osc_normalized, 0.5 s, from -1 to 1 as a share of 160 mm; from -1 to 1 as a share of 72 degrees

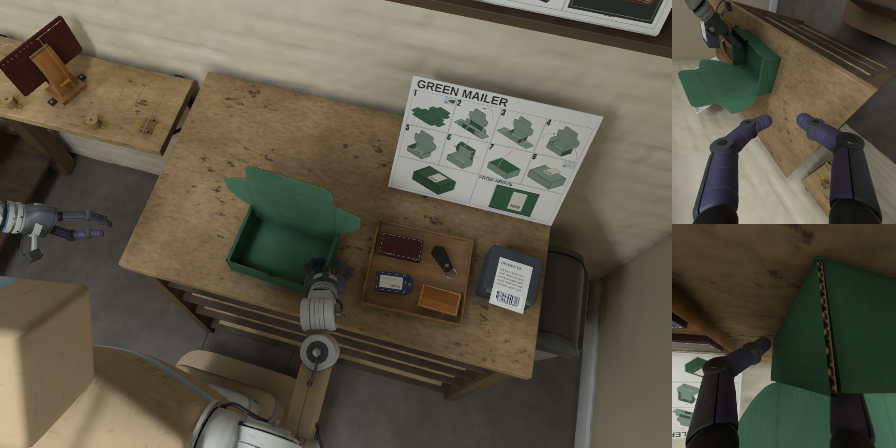R 459 -238 892, 70 13 -71, -18 98 0, 30, tips 0 -23 146, 0 23 147. L 339 226 1061, 35 -66 -67, -31 59 -74, 28, tips 0 23 146, 0 -22 147. Base. Camera 69 -373 2073, 38 12 -92, 29 -96 0

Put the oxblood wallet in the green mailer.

[0.013, -0.011, 0.305, 0.089, 0.011, 0.161, 0.52, 0.000, 0.000, 0.000, 0.000, 0.000, 0.000, 0.000, 0.000, 0.000, 0.000, 0.000, 0.000, 0.55, 0.000, 0.000, 0.000, 0.000, 0.000, 0.000, 0.000, 0.000, 0.000]
